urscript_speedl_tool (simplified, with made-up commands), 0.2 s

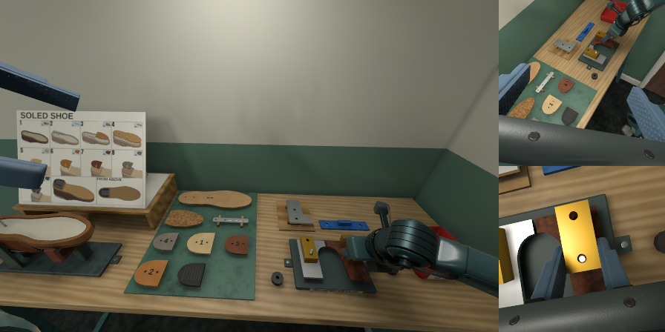R 278 465 304, 3 88 48, 100 -1 -4, 34. L -188 66 170, 71 56 42, 35 23 -91, 110. Base. Camera 532, 0 54 84, 100 0 0

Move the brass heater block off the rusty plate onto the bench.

right: speedl(in_tool([0.056, 0.005, -0.098, 0.00, 0.00, 0.00]), a=5)
right: rq_move(255)
left: speedl(in_tool([0.000, 0.000, 0.000, 0.00, 0.00, 0.00]), a=5)
left: rq_move(0)
set_base([0.000, 0.000, 0.00])
